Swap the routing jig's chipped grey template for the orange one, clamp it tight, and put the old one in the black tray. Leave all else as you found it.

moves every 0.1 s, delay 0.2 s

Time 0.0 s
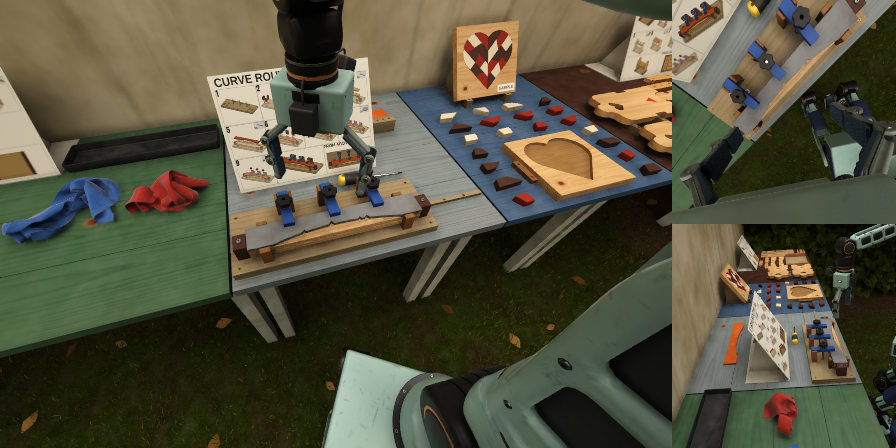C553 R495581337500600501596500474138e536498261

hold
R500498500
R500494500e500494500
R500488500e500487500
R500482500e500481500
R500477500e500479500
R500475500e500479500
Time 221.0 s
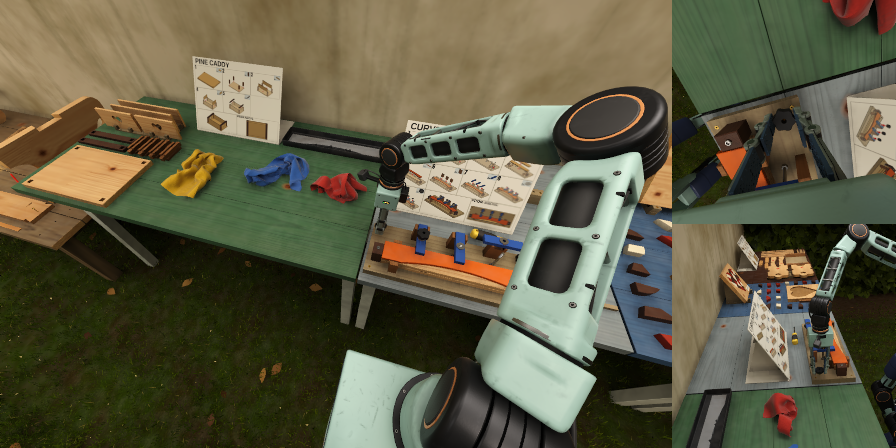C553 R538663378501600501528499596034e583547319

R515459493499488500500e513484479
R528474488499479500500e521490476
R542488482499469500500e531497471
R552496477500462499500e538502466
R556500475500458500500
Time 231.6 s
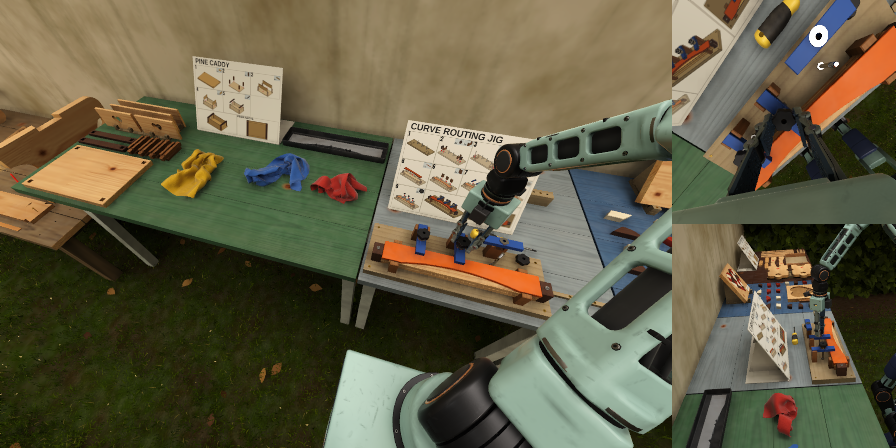C553 R592652353501600500558499419034e591523289

R501499500500558500500
R501499500500558500500e483494507
R501499500500558499500
R501499500500558499500
R501499500500554499500e485496506
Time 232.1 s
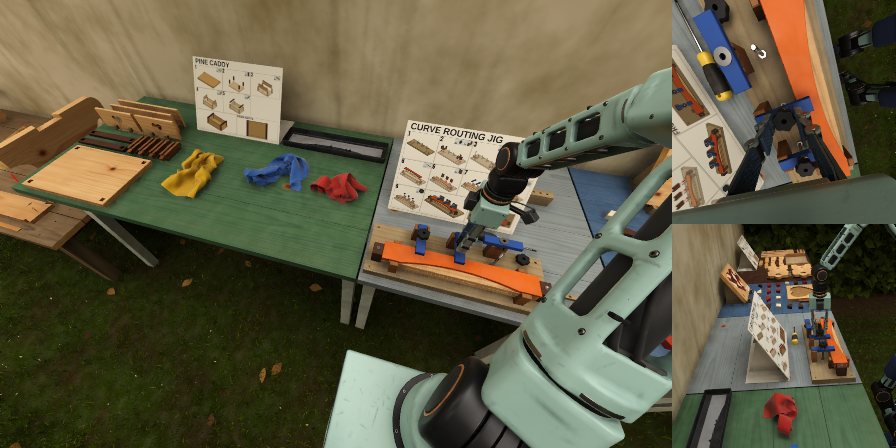C553 R592652353500600500443500418034e579519295

R501499500500533499500
R501499500500512499500
hold
hold
R501499500500493500511
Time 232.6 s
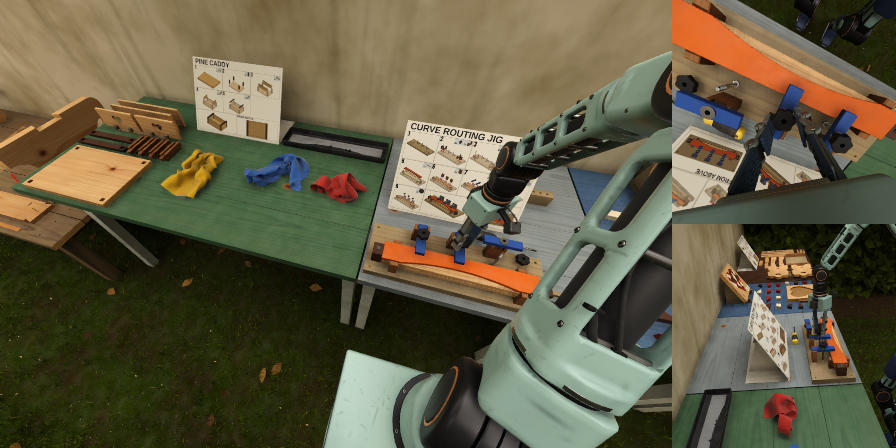C553 R592652353500600500409500459034e575518296

R501499500500483500500
R501499499500466499500
R499501499500450499500
R499501499500443500500e518505492
R500500500500441500500
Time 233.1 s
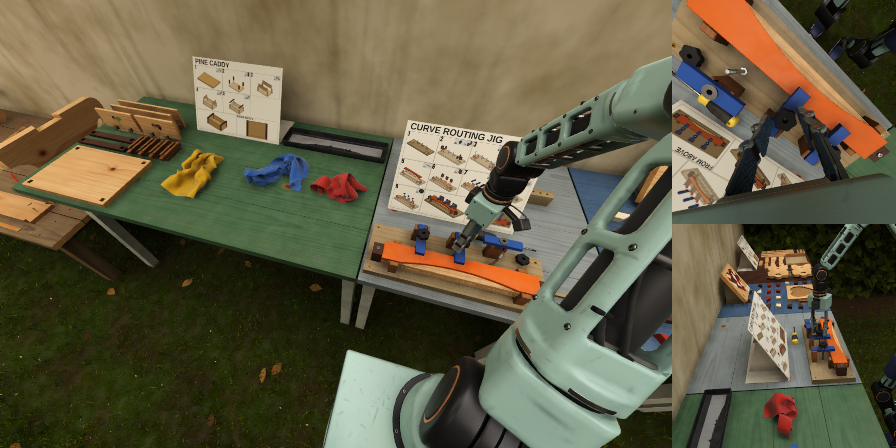C553 R592651353501600500439501421046e578518295

R501500500500442500500
R499500500500441500500e520508491
R500501500500441500500
R500501500500442500500
R499500500499442500500e520510492
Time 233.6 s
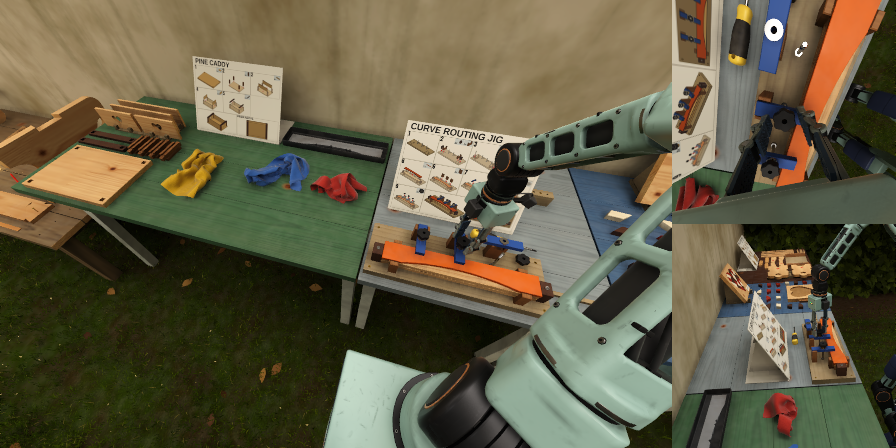C553 R592652353501600500535500406046e587521291

R500500500499441500500
R501500500500442500500
R500500500500442500500e520512490
R499500500500442500500
R500501500500442500500
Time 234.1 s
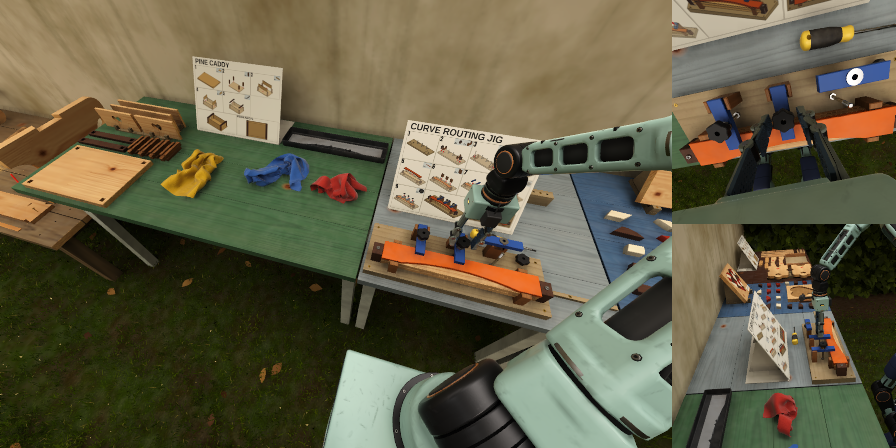C553 R592652353502600500600498490046e597526286

R500501500500442500500e519516492
R500500500500442500500
R501500500500441500500
R500500500500441500500e516518493
R500500500500441500500
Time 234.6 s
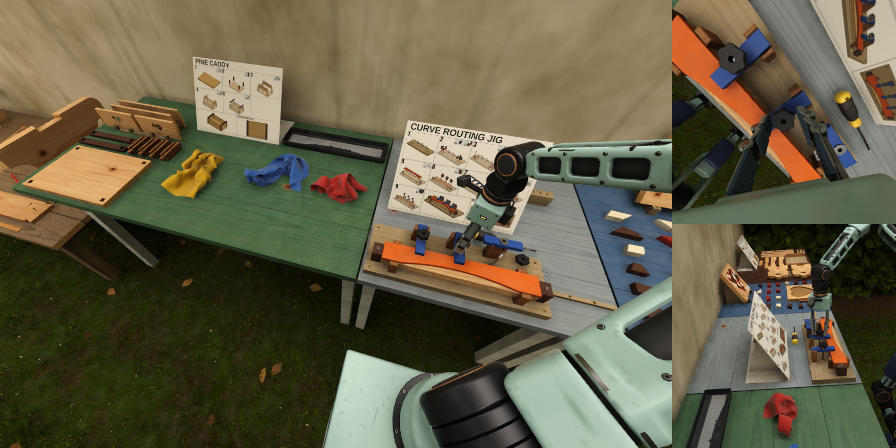C553 R592652353501600500543499590046e609536281

R500500500500443500500e514518494
R499500500500442500500
R500501500500442500500e512518496
R500501500500442499500
R500500500500445499500e510516496
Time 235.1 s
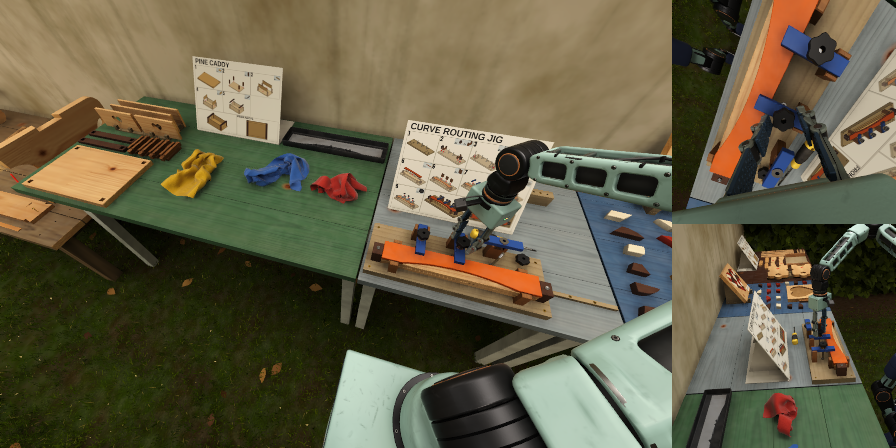C553 R592652353501600500446500584046e615544278

R500500500500466500500
R500501500500489500500
R500500500
hold
R500500499500502500474
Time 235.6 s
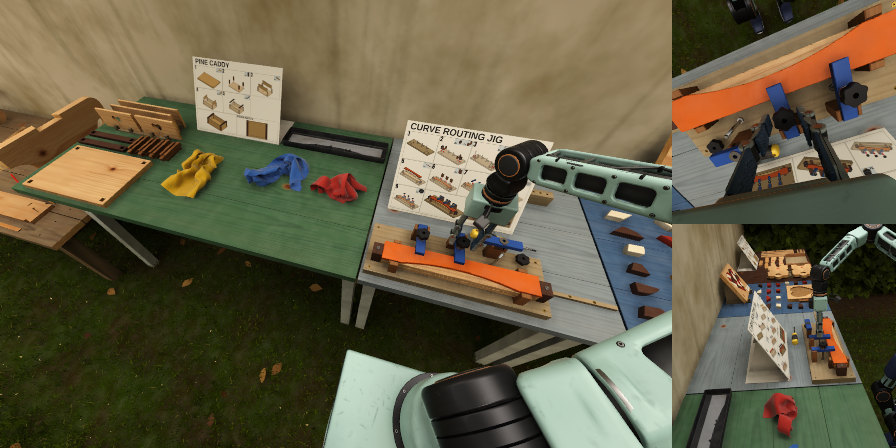C553 R592652353501600500406501535046e619550276

R500500500500507500500
R500500500500515500500
R500500500500532500500
R500500500500549500500e492487503
R500500500500557500500
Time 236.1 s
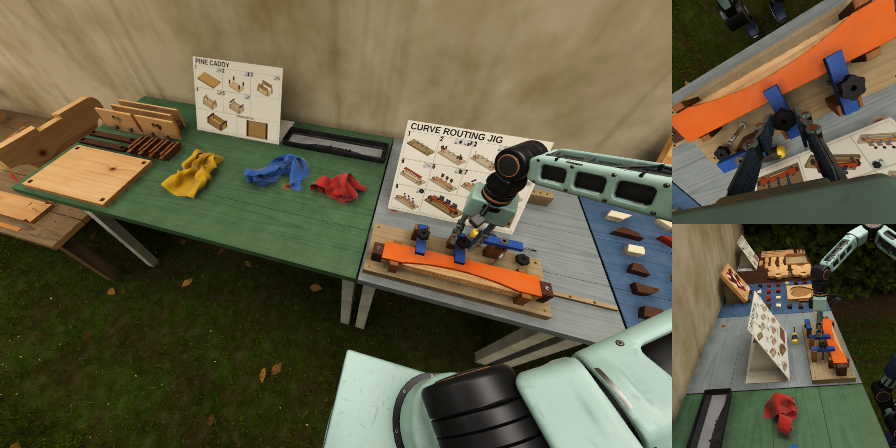C553 R592652353501600500414501552036e619549277

R500500500500559500500e489484504
R500500500500559500500
R501500500500558500500
R501500500500558500500e487484505
R501500500500559500500
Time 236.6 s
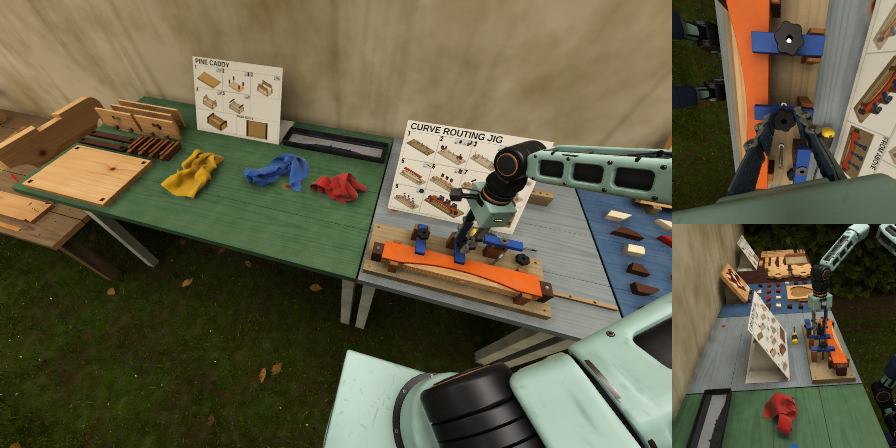C553 R592652353501600500506500600035e613541279

R500500500500559500500
R500500500500559500500e483484507
R501500500500558500500
R501500500500559500500e482486508
R501500500500559500500
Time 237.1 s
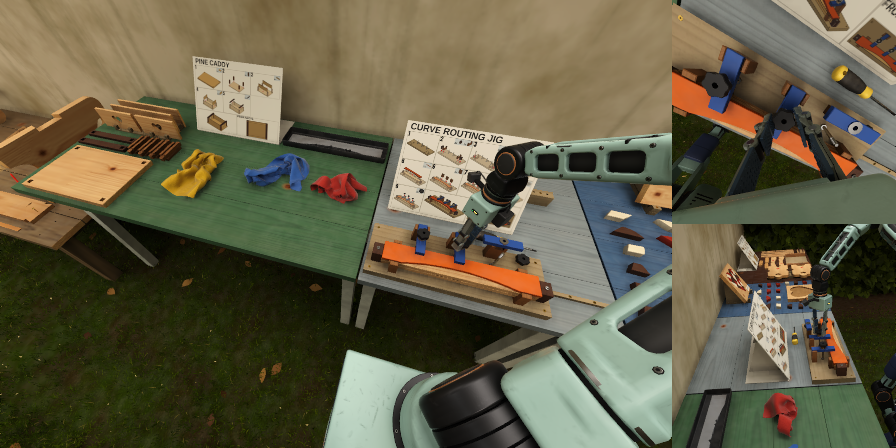C553 R592652353501600500596499528035e602530284

R501500500500559500500e482488508
R501500500500559500500
R501500500500558500500
R501500500500558500500e482491508
R501500500500558500500
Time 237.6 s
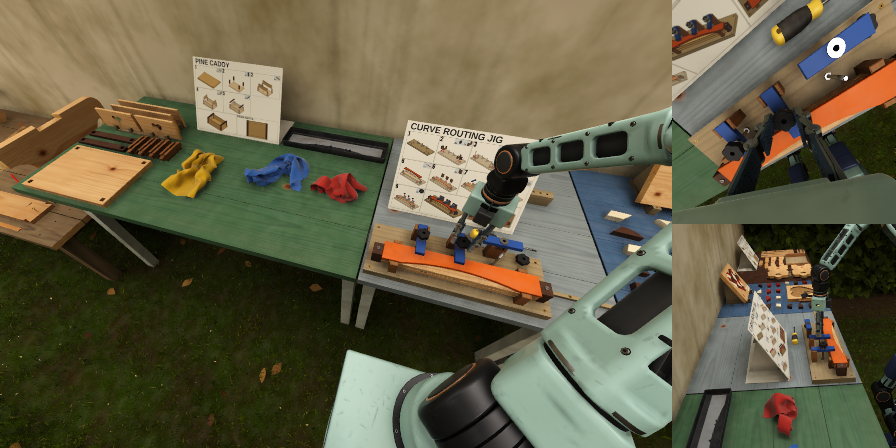C553 R592652353501600500567499426035e591523289

R501500500500559500500
R501500500500559500500e483494508
R501500500500558500500
R501500500500558500500
R501500500500558500500e483496509
